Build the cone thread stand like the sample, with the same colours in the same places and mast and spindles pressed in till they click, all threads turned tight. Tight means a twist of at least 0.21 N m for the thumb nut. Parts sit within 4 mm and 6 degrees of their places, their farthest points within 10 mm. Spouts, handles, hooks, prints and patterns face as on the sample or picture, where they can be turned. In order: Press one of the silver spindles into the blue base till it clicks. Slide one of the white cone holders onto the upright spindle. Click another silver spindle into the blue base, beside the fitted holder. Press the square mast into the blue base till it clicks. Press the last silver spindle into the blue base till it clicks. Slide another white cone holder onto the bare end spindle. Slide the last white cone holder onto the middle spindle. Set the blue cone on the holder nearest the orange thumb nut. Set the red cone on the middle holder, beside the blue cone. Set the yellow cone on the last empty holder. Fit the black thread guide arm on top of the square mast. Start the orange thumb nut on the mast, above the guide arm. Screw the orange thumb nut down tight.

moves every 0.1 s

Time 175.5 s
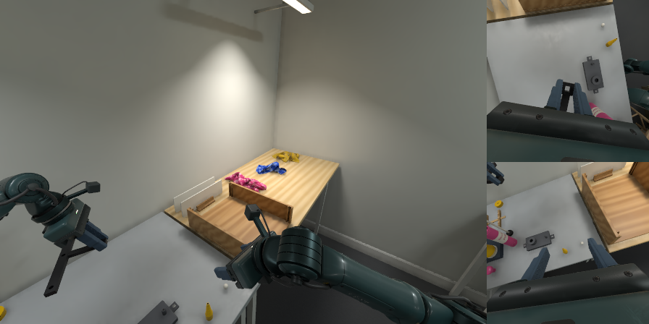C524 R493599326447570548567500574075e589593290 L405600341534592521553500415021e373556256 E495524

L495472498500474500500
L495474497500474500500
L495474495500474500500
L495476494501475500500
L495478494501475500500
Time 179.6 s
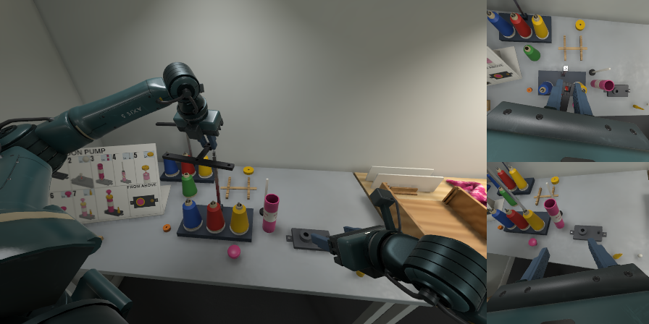C535 R557594311488570570599500516075e609588223 L486568375514591540594501466021e412541327 E533536

E602530
E566520
hold
hold
hold
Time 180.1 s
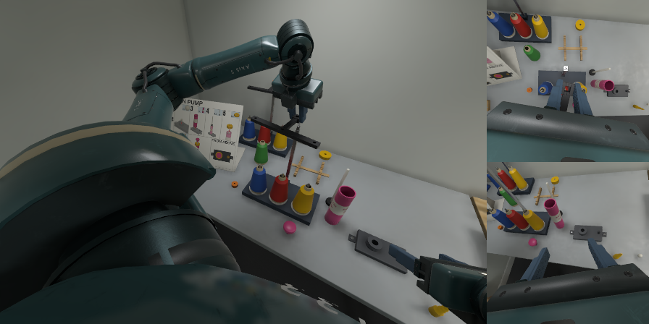C542 R583592287514570570598500480075e600586186 L540566372527591532575501434021e453539354 E554542

hold
hold
hold
L501500501500495500500
L503501502500489500500
L503502503500487499500
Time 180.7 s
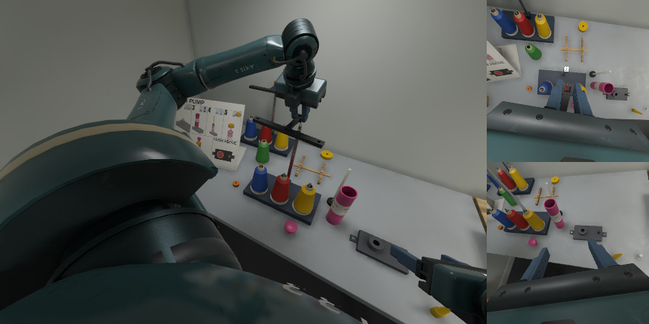C542 R583592287515570570598500479075e600586185 L541566372525591534580501440021e456539354 E554542

L502502504500488499500
L501502502500493500500
hold
hold
hold
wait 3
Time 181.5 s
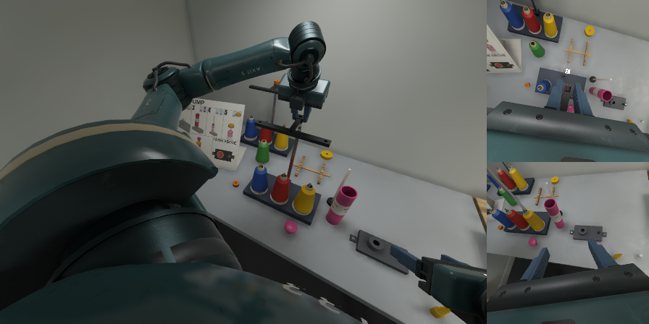C542 R583592287514570570598500479075e600586185 L541567373521591537586501449021e458539355 E554542

L502502504501500497500
L504504509502500494500
L506506513503500492500
L508507515504500491500
L508509514504500492500
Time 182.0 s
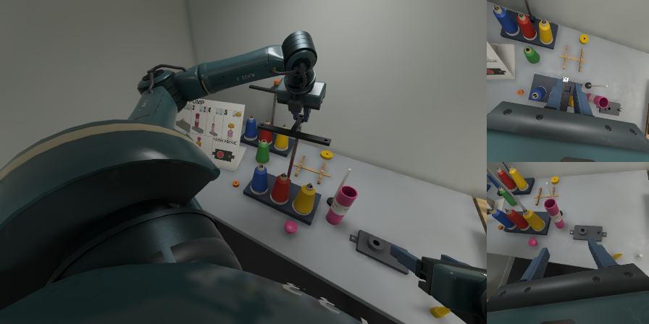C542 R583592287514570570598500479075e600586185 L544569379530586541586494449021e455541354 E554542

L506509511504500493500
L503508506
L501509502501500498500
L500509500
L499508500
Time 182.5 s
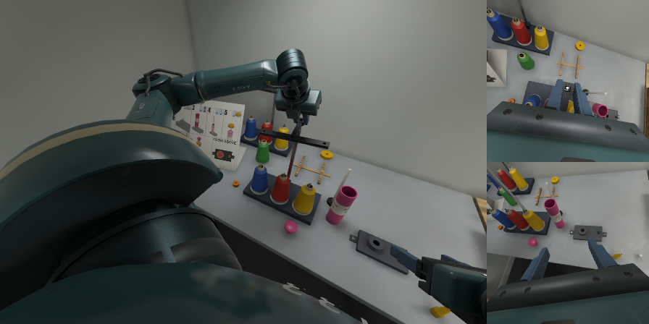C542 R583592287514570570598500479075e600586186 L545574382536582544586490449021e452542353 E554542

L500506500
L500505499
L500503499
hold
L500503500499500501500
hold
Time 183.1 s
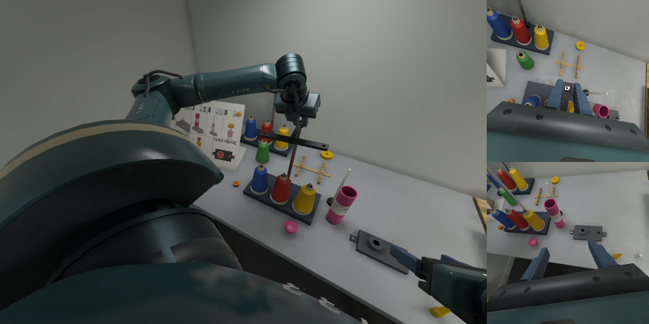C542 R583592287515570570598500479075e600586186 L545575382537582545586489449021e451543353 E554542

hold
L499502499
L498501499
L497501499
hold
L500501499
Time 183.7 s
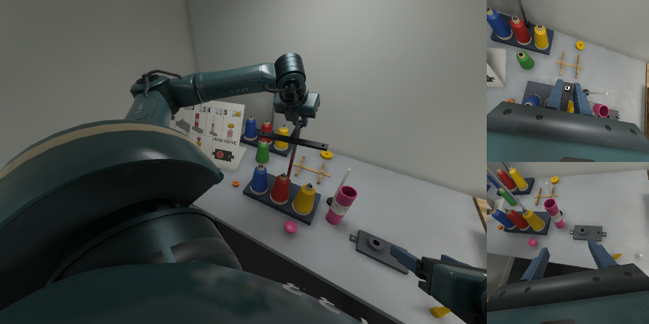C542 R583592287514570570598500479075e600586185 L545575382537582544585489449021e451543353 E554542

L502501500
L504501501
L506502501
L505502502499500503500
L505503502499500506500
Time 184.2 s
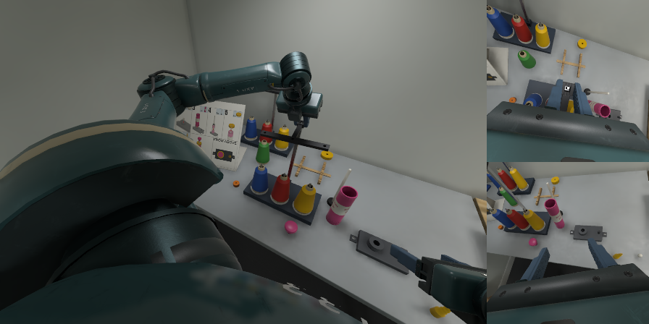C542 R583591287515570570598500479075e601586186 L546576382532584543586493450021e454543354 E554542

L504504501498500507500
L502505500498501506500
L501505500499501505500
L500504500499500503500
hold
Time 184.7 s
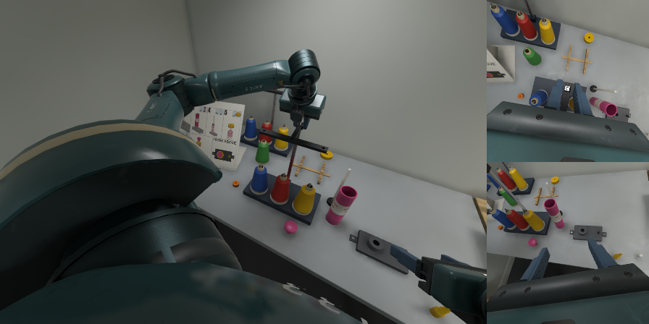C542 R583592287514570570598500479075e600586186 L546578382524588541586500450021e459543355 E554542

L500501500500500501500
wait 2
L500502500
L500504500
L500506500
L500507500
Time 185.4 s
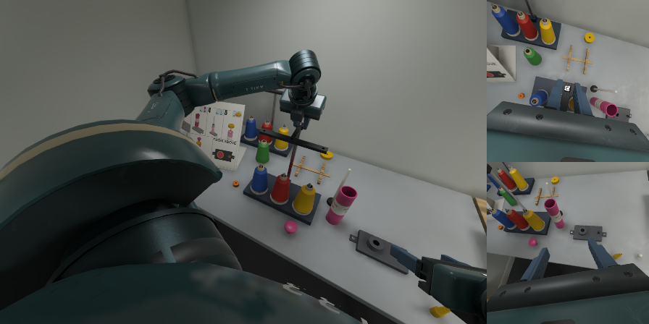C542 R583592287515570570598500479075e600586186 L546578382524588541587500450021e459543355 E554542

hold
hold
L500504500
L500501500500500500523
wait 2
L500499500
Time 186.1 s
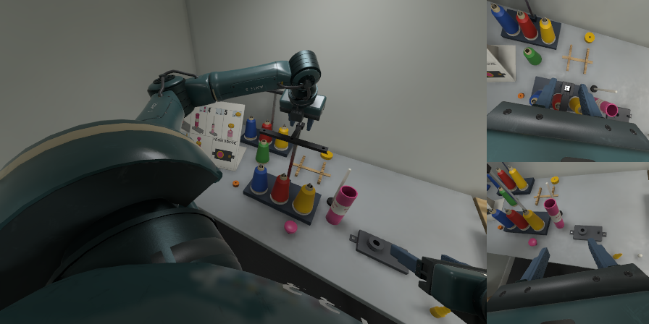C542 R583592287515570570598500479075e600586186 L546578382524588541587500450044e459543355 E554542

hold
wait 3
L499497499
L498494497
L497488494
L495482492
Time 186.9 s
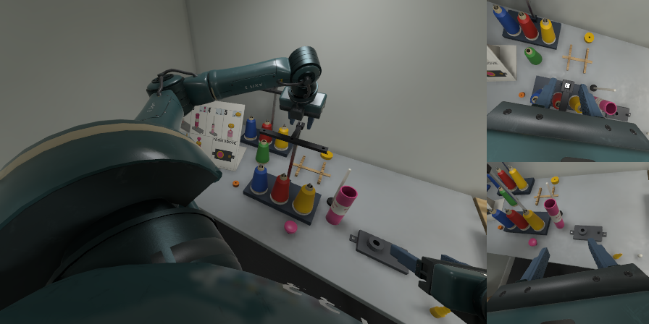C542 R583592287514570570598500479075e600586185 L545576381524588541586500450044e459542355 E554542

L492476490499500500500
L489474489498501500503
L485482495494501501500
L481494503490502502500
L476511513486503502500
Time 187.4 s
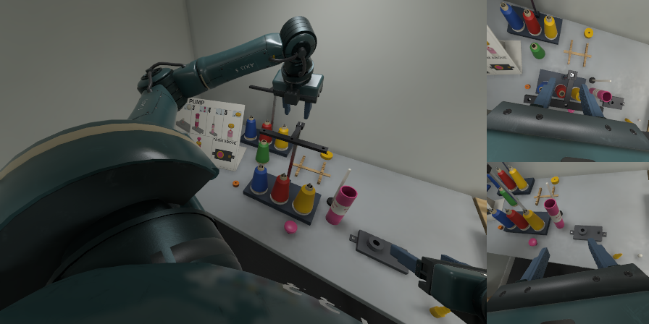C542 R583592287514570570598500479075e600586186 L539565377524590535586498449047e454539354 E554542

L472524520483503503500
L470532522482504503500
L470536521483505503500
L469538519485505503500
L470539517487505503500
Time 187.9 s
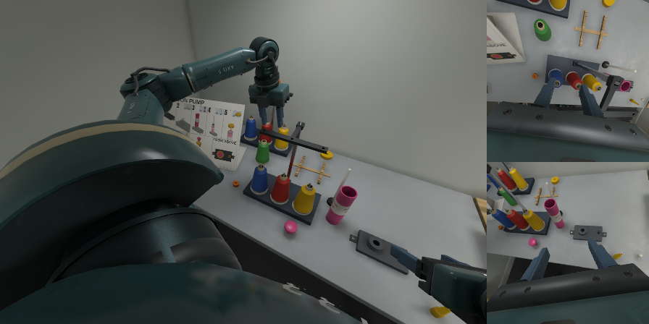C542 R583592287514570570598500479075e600586185 L522582388520598501582484444047e446542352 E554542

L469542513489506503500
L471543509491506503500
L471544505494506504500
L472545502497506504500
L473547498500505504500
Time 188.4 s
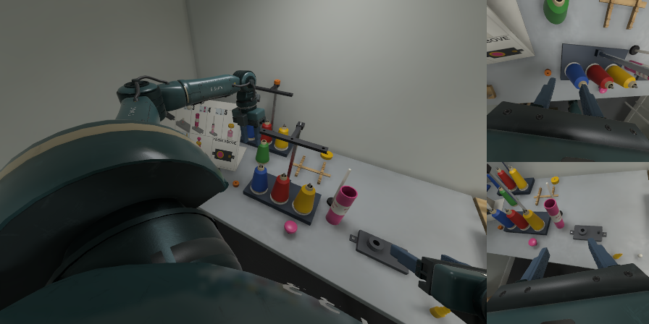C542 R583592287514570570598500479075e600586185 L506605392513598485576480438047e443545350 E554542

L475548494502505505500
L477547490505505505500
L479546488507505505500
L483539488508504504500
L487533489508504503500
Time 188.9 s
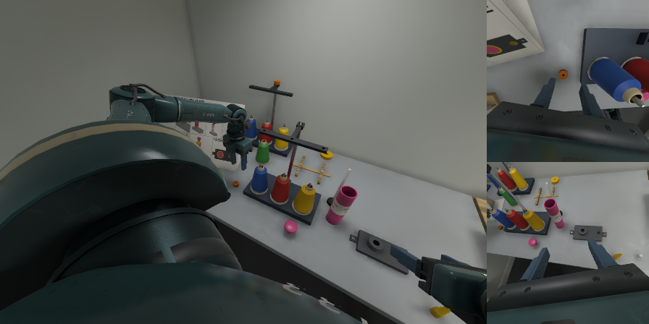C542 R583592287514570570598500479075e600586186 L494630387503600493571493430047e438546348 E554542

L491522492506502503500
L494514495504501502500
L498507498
L499502499
hold
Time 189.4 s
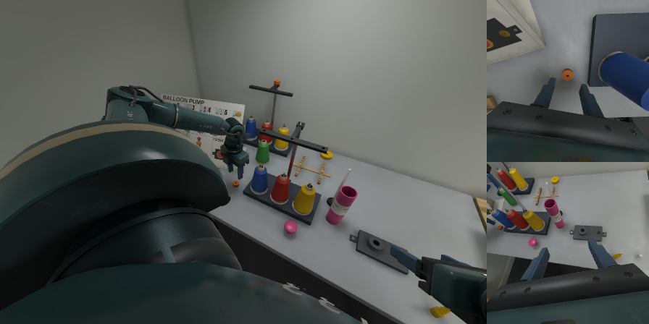C542 R583592287514570570598500479075e600586185 L491637384500600500570500429047e436547347 E554542

L500500500
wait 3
L500505500
L500512500
L500521500500501501500e510507504
L500527500e510508503
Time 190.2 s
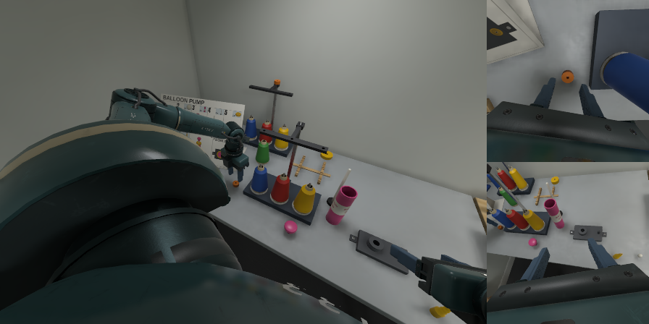C542 R583592287514570570598500479075e600586186 L491642384500600499570500428047e438549348 E554542

L500526500e510509503
L499523500
L500514501
L500509500
hold
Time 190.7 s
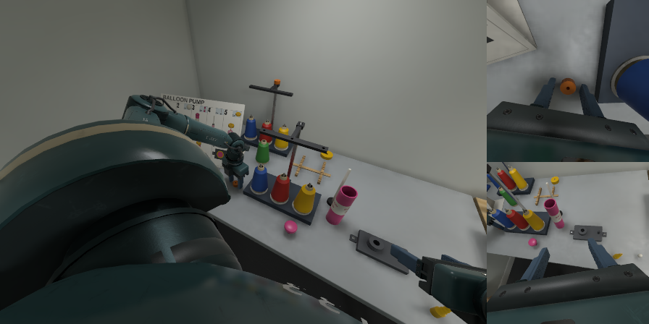C542 R583591287515570570598500479075e600586186 L491653384500600500569500428047e443553349 E554542

hold
L500500500501500500460
L500500500500500500460
L500500500500500500460
L500500500500500500467
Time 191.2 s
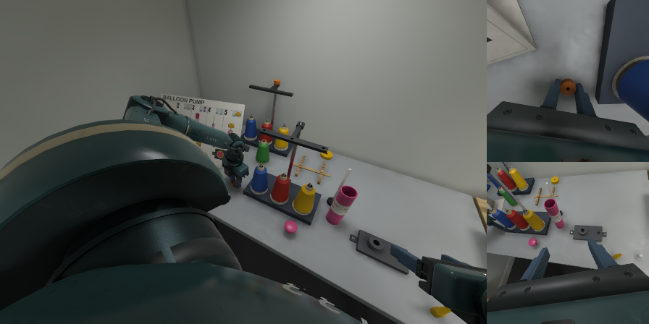C542 R583591287514570570598500479075e600586186 L491653384500600500569500428028e443553349 E554542

hold
hold
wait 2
L500496500
L500491500
L501483501500499499500
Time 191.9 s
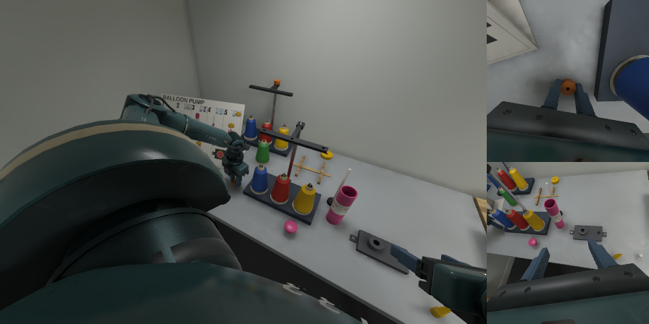C542 R583591287514570570598500479075e600586186 L491650384500600500569500428027e442552349 E554542

L503476502499497499500
L508471506497493498500
L514470511495488497500
L520471515494483496500
L525472517492480495500
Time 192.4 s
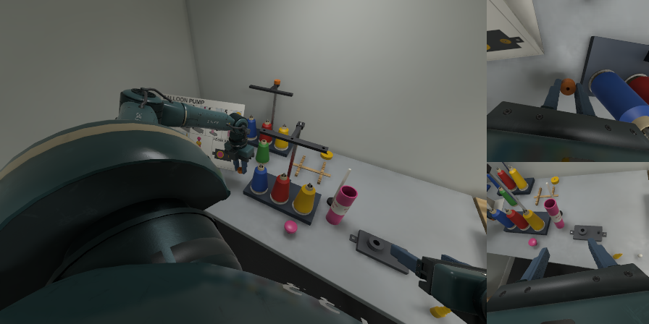C542 R583591287515570570598500479075e600586186 L498635389506600493583491445027e442549349 E554542

L529469519491477494500
L531467518491476495500
L532464515491476496500
L533462512491476497500
L534459510490476499500
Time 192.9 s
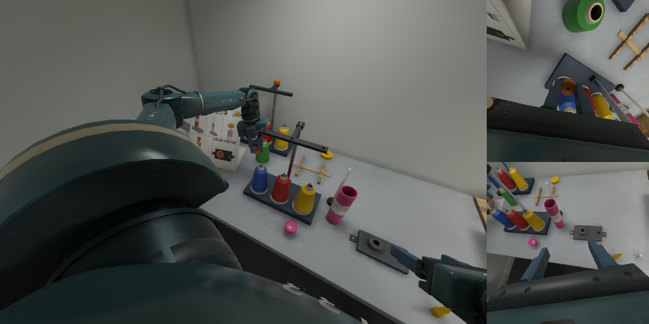C542 R583591287515570570598500479075e600586186 L515616398520596482597477489027e453550353 E554542

L536457508490477500500
L536456505491477501500
L535456501492476502500
L534455497492476503500
L534454494493477504500
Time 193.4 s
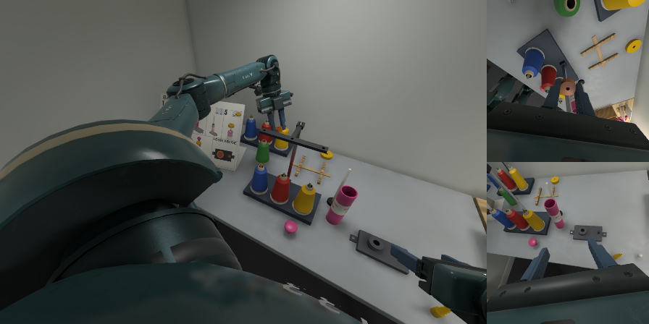C542 R583591287515570570598500479075e600586186 L534592399527593476592483535027e469545356 E554542

L533455491494477505500
L531456487496477507500
L528460482498478509500
L524466477500478510500
L517476473503479512500e507483499
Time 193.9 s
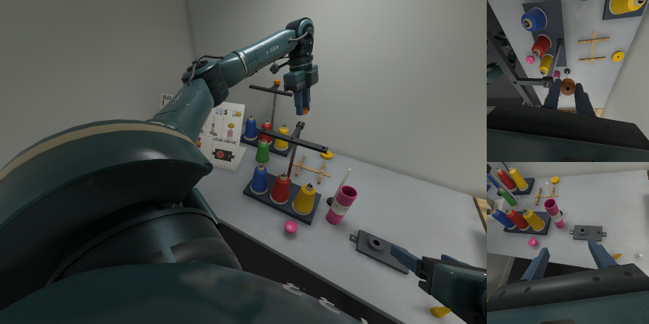C542 R583592287514570570598500479075e600586186 L550570389520596483571498570027e479536356 E554542

L511486471506481514500e506485499
L504496473508483514500e503493499
L499504476508486512500
L497506483506491508500
L497505490504495505500
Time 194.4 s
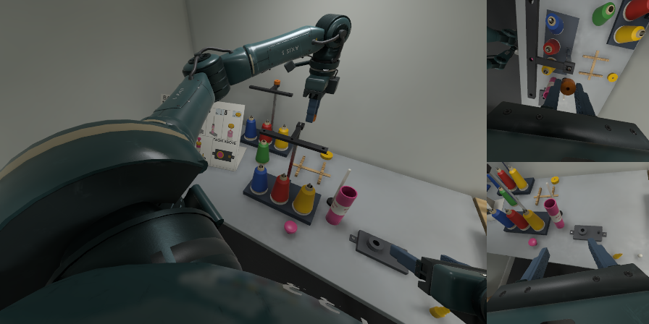C542 R583592287514570570598500479075e600586185 L551570377502600499552500585027e481533355 E554542

L497503496502498503500
L499502498
hold
hold
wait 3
L497500502
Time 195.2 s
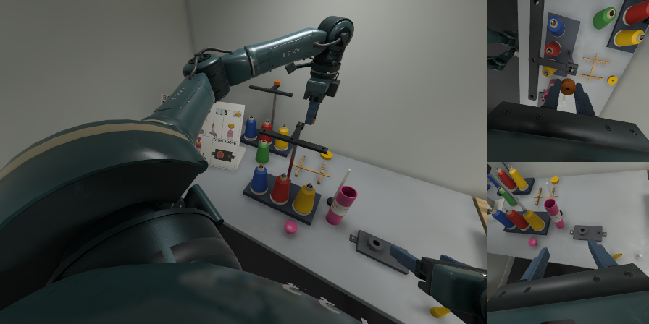C542 R583592287514570570598500479075e600586185 L550571376500600500551500586027e481533355 E554542

L494501505
L490501508
L487501509499499500500
L489501507
L492501505
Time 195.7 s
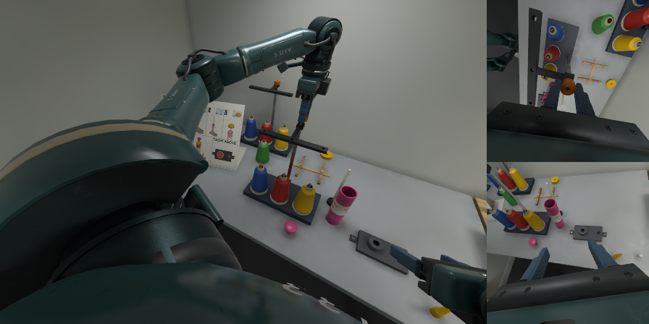C542 R583592287514570570598500479075e600586185 L545571380500600499550501586027e477533356 E554542

L498503502
L501505500
L503505499
L503504499
L502503500
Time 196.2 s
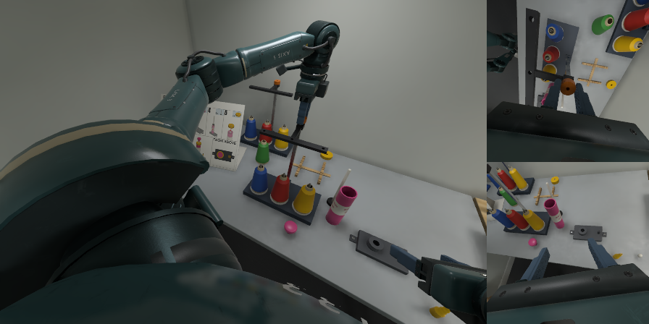C542 R583592287514570570598500479075e600586185 L546573380500600499550501586027e477534356 E554542

L501503500
L501503500
L500503500
L500504500
L499506500
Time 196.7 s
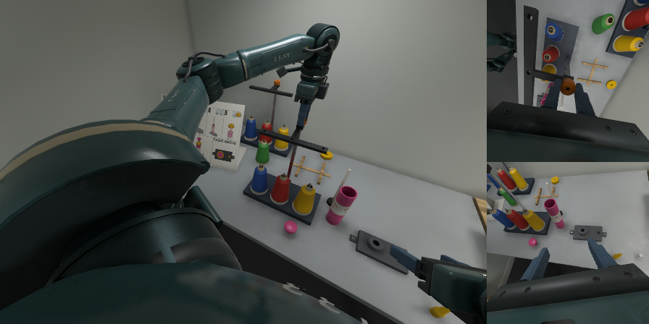C542 R583592287515570570598500479075e600586186 L546574380500600499550501586027e477535356 E554542

hold
hold
L500505500
L500503500
L500500500
L501496499
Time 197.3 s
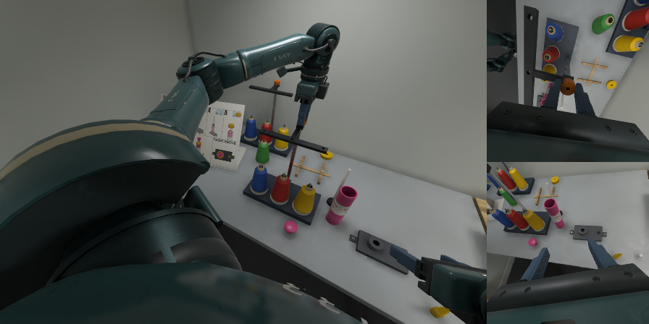C542 R583592287514570570598500479075e600586185 L546574380500600499550501586027e477535356 E554542

L504493496
L507492494
L509494493
L509496493501500500500
L506498495
